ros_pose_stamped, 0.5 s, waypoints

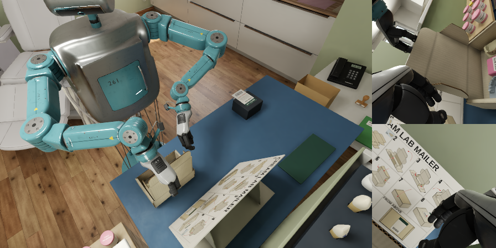R 619 -114 243, -1 1 -100, 100 3 -1, 34, tips 15 22 124, 21 71 126, 4 71 126. L 510 65 172, 46 9 -89, -65 71 -26, 17, tips 16 -32 123, 21 -62 125, 4 -66 125. Base. Camera 902 -220 898, -52 36 -77, 62 78 -6
right_pose: {position: {x: 0.6193, y: -0.1143, z: 0.2428}, orientation: {x: -0.697, y: -0.717, z: 0.003, w: 0.007}}
right_gripper: {position: 0.0337}
right_thumb: {thumb_x: 0.0149, thumb_y: 0.0225, thumb_z: 0.1245}
right_index: {index_x: 0.0213, index_y: 0.0709, index_z: 0.1258}
right_middle: {middle_x: 0.0042, middle_y: 0.0714, middle_z: 0.1257}
left_pose: {position: {x: 0.5097, y: 0.0654, z: 0.1717}, orientation: {x: -0.377, y: 0.895, z: -0.047, w: 0.235}}
left_gripper: {position: 0.0171}
left_thumb: {thumb_x: 0.0158, thumb_y: -0.0319, thumb_z: 0.1233}
left_index: {index_x: 0.0212, index_y: -0.0625, index_z: 0.1246}
left_middle: {middle_x: 0.0044, middle_y: -0.0657, middle_z: 0.1246}
base: {forward: 0.0000, left: 0.0000, turn_left: 0.000}

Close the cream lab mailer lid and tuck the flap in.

right_pose: {position: {x: 0.6161, y: -0.0726, z: 0.2428}, orientation: {x: -0.697, y: -0.717, z: 0.001, w: 0.006}}
right_gripper: {position: 0.0334}
right_thumb: {thumb_x: 0.0148, thumb_y: 0.0225, thumb_z: 0.1247}
right_index: {index_x: 0.0213, index_y: 0.0708, index_z: 0.1258}
right_middle: {middle_x: 0.0043, middle_y: 0.0713, middle_z: 0.1258}
left_pose: {position: {x: 0.4806, y: 0.0665, z: 0.1710}, orientation: {x: -0.136, y: 0.899, z: 0.012, w: 0.417}}
left_gripper: {position: 0.0243}
left_thumb: {thumb_x: 0.0155, thumb_y: -0.0272, thumb_z: 0.1239}
left_index: {index_x: 0.0212, index_y: -0.0670, index_z: 0.1250}
left_middle: {middle_x: 0.0044, middle_y: -0.0670, middle_z: 0.1259}
base: {forward: 0.0002, left: 0.0001, turn_left: 0.000}
